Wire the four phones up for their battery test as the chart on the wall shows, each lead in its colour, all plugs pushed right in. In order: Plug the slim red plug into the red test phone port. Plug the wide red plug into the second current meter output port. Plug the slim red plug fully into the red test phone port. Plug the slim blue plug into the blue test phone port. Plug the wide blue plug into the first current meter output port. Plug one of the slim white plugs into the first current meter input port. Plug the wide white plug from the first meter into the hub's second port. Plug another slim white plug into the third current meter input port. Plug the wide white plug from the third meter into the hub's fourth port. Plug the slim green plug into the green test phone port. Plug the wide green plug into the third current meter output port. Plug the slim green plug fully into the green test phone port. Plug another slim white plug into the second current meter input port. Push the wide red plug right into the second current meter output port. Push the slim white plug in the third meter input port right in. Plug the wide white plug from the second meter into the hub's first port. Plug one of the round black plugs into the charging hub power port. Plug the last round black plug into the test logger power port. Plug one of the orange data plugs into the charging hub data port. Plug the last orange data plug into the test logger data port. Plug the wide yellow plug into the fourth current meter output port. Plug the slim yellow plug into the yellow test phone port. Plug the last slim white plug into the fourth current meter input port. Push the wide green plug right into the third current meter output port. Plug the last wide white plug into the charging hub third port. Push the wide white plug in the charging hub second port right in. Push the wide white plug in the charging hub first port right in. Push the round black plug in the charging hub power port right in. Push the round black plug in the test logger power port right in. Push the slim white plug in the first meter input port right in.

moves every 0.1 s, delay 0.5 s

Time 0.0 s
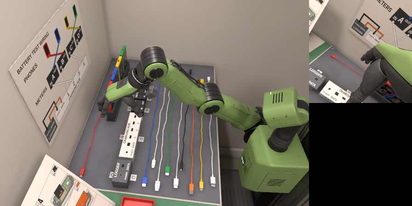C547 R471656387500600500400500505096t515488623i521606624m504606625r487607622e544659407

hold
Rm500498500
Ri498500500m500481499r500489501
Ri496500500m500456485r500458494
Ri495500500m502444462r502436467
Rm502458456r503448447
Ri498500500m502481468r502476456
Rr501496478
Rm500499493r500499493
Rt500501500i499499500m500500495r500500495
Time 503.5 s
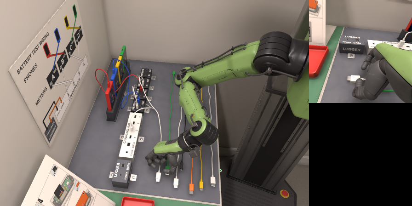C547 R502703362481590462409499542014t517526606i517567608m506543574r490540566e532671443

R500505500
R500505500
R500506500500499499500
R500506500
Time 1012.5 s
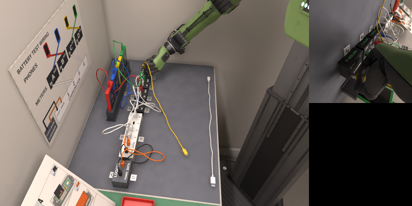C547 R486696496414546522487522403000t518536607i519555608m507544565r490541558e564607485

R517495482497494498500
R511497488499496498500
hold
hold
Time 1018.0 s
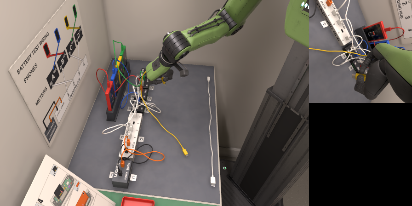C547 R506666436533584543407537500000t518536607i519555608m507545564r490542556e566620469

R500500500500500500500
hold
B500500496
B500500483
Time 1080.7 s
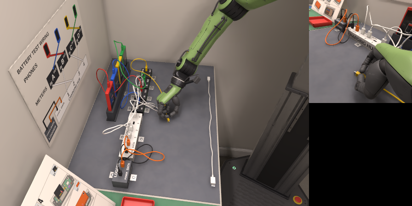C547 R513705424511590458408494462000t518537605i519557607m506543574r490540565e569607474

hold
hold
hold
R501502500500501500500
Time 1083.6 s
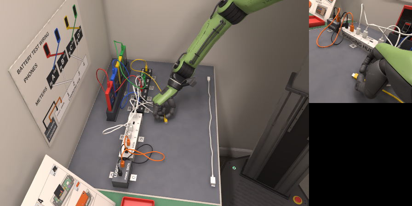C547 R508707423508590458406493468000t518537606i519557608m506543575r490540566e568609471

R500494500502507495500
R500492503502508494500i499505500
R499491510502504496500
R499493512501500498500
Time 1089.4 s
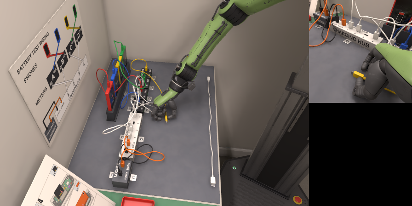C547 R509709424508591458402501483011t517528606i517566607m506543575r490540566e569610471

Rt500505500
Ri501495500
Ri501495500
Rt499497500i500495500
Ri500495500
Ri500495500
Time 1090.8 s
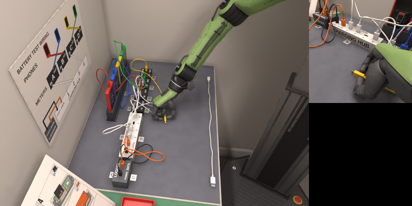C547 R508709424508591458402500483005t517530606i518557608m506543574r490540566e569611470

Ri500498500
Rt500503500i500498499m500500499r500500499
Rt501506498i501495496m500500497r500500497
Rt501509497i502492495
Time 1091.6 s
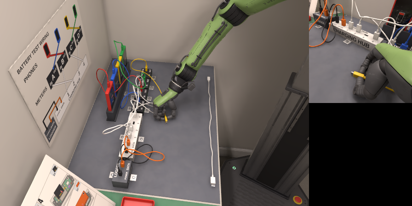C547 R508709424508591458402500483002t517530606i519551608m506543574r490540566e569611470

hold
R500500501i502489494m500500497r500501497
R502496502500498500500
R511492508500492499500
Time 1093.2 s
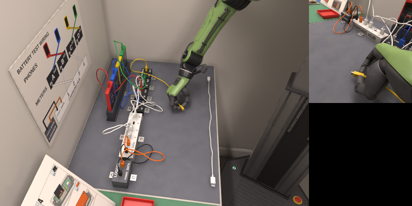C547 R527705437522590462412501453000t517534607i519552609m506545563r490543556e572601480

R513508516500501501500
R506507508501502500500
R502506502501502500500
R500503500
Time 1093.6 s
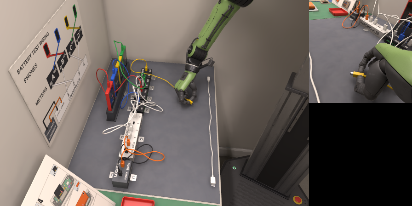C547 R537706447524590464416501445000t517534607i521552609m506545564r490543557e575599483

hold
hold
R500500500t500504498m500500499r500500499
Ri500492495
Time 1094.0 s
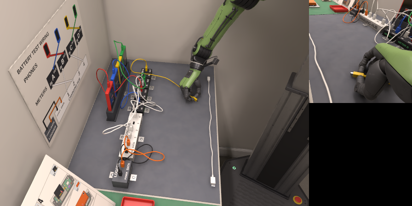C547 R541709453523591464416500446000t517534607i521552609m506545564r490543557e580602483

hold
hold
Rt500503498i495494495
Rt500501500i497499499
Rt500499500i499501500
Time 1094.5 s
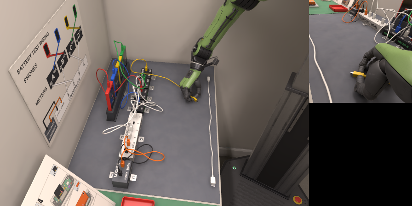C547 R541709453523591464415500447000t518534606i521552609m506545564r490543557e580602482

Rt500497500i502502501
Rt500495501i502503500
Rt500494502i501507500m500500502r500499502
R500500500t500495501i498508499m500499506r500499505
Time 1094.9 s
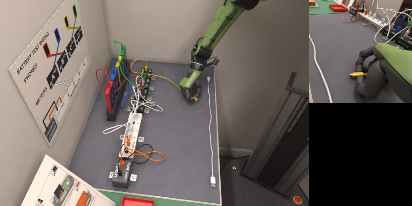C547 R542709453523591464415500447000t517534607i525551609m506545563r490543556e580602482

Rt500496500i496506499m500498507r500498506
Rt500497500i495502499m500499507r500498506
Rm500500505r500499505
R500499500i497499499
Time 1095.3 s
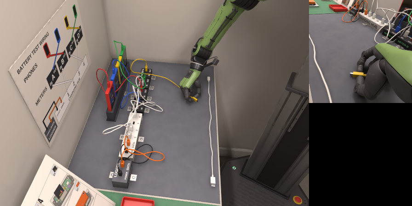C547 R541709453523591464415500447002t518532606i524554610m506545563r490543556e580602482

R500496500500498500500t499499500m500501502r500500502
R500492500499496500500t499501500
R501488502499495499500t500504499
R501487503499495499500t500506499
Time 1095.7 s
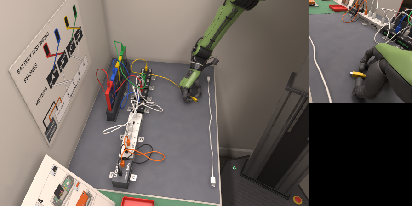C547 R541709453523591464415500447009t518528606i521561609m506543570r490540562e580602482

R501491504500496499500
R501495503500497500500t500503500
Rt500501501
R501499501
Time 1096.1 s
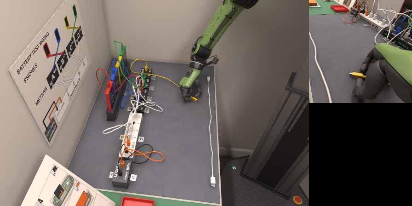C547 R541708453524591465417500445010t517527606i518561608m506544574r490540566e579601483

hold
hold
R504501498497497503500t500502500i500499500
R507503496494495506500t500502499i500498499
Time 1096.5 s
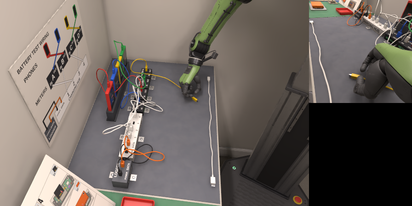C547 R542704455527590466420501440004t517533606i518561608m506544574r490540566e577597485

R506504496495497505500t500502500i500497500
R502504498498500502500t500501499i500498499
Rt501504498i501496498m500500498r500501498
Rt500499500i500499500m500500501r500500501
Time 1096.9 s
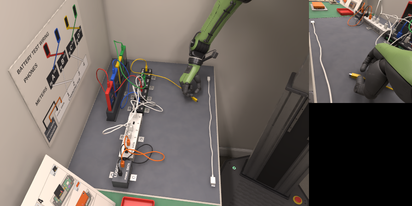C547 R542704455527590466421500439004t517533607i518561608m506544574r490540566e577597485

R500500500500500500500t500501499i500497499m500500499r500500499
R500500500t500500501i500500501m500500501r500500501
Rt500501500i500499500
R500502500500501500500t500500501i500500501
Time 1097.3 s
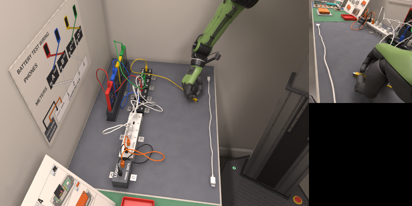C547 R544705454522590461423492437001t517536606i518558607m507544574r490540566e580601483

R500504500t500503499i500497499m500500499r500500499
R500503499500501500500t500500501i500501501m500500501r500500501
R499502498500501500500
R498501498r500500501
R497501497
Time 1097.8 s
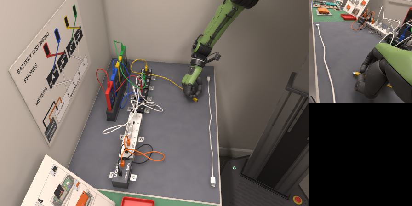C547 R544705454522590461423492437000t518537606i519556607m507544573r490540565e580601483

R496500497
R496500497500501500500
R497501497i499501501
R498501497
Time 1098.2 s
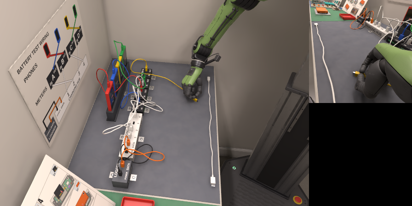C547 R543706453521590461422492438000t518538606i519556608m507544574r490540566e581602482

R498501497
R498501498
R498501498500501500500
R498501498
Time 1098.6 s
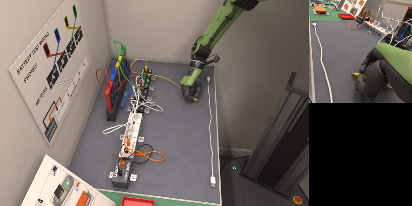C547 R542707452521590461421492439000t518537607i519557608m507544575r490540566e580602482

R499501498t499500500
R499502499501501500500
Rt499499500
R499501499500500500500
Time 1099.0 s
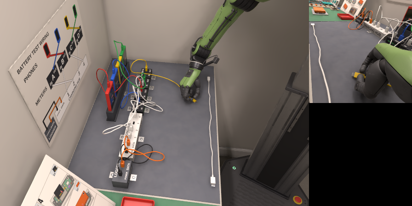C547 R541707451520590461421491440000t518537607i518558608m507544575r490540566e580603482

hold
R500500500
Rt498499502
hold
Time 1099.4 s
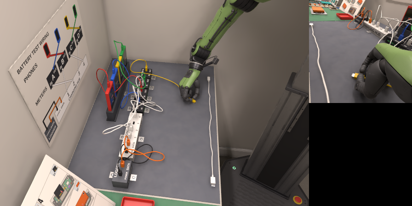C547 R540707451520590461420492441000t518538606i518558608m507544575r490540566e580603481

Rt498494502i499504499
R499500501502501499500t498491503i499505499
R498499501503502497500t498490503
R499500501504504496500t499491502
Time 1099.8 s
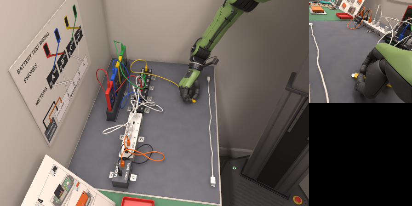C547 R540707451520590461420492441000t518537605i518558608m507544575r490540566e579603481

R500501501504505496500
R500504501502504497500t499496501
R500506500501503499500t499500500
R500506499500503500500t501504499
R500506500500502500500
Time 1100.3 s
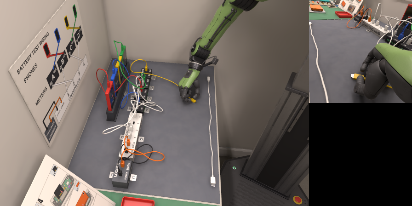C547 R540707451521590463419495441006t517532607i518562607m507544575r490540566e579602482

R500504499500501501500t501505498
Rt500503500
Ri500498500m500500499
Rt499504499i500496499m500500497r500500497
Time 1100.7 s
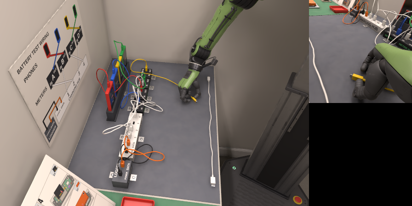C547 R540709451523591464416500446012t516526608i518563607m507544575r490540566e579601482

Rt499506498i501494498
Rt499507498i501493498m500500497r500500497
Rt500507498i501494498m500500497r500500497
Rt500506499i501496499m500500497
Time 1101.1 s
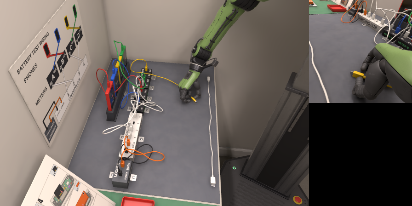C547 R540710452522591464415500448008t518529605i518563607m507544575r490540566e580603482

Rt500506499i501496499m500500497r500500497
Rm500500497r500501497
Rt499506499i500495499m500500497
Ri500494499m500500497r500501497
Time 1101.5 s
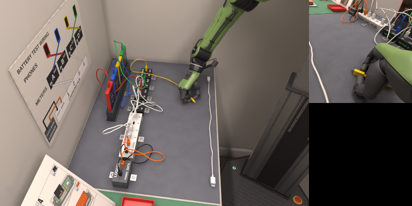C547 R540710451522591464415500448002t519533604i519557605m507544571r490540563e580603482

R499500500t499507498m500500497
Ri501494498r500501498
R500501500
Rt500508497i501494497m500501499r500501499
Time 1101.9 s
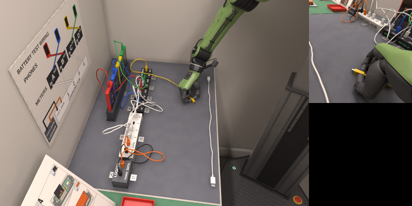C547 R540710451522591464415500448000t519536604i520556605m507544568r490541560e580603482

Rt500505498i501496498
Rt500501500i500499500m500500501
R500501499t500499500i500501500m500499501r500499501
Rt500497501i500503500
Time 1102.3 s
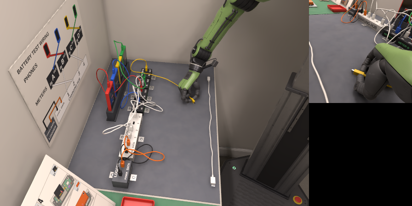C547 R540710451522591464415500448000t519536605i519555606m507544564r490542557e580603482

Rt500496500i499504500
R500500499t500496501
R501498499500499500500t500496501i499503501
R501494500500498499500t500496501i500503501
R500490500500496499500t499499501i499503501m500500501r500500501
R499488500500495499500t499501501m500500505r500499505
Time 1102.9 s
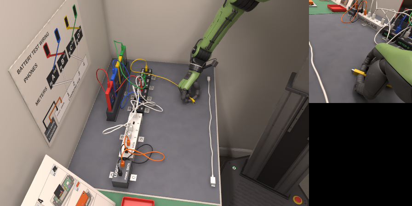C547 R540710451522591464415500448000t519535604i519556605m507544564r490542557e580603482

R500490500500496499500i499502501m500500506r500499505
R500494499m499500506r500499506
R501498499500499500500i500501501m499500505r500499504
R501499500r500500503
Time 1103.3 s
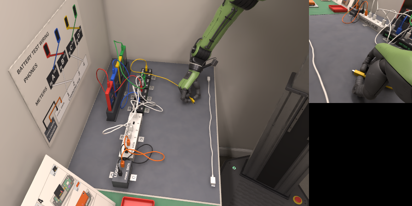C547 R540708451523591465416500446006t519530605i519560606m507544564r490542557e579602482

Rr500500502
Rm500500502
Rt499501501i500498500
R502499500497497503500t499505500i500495500
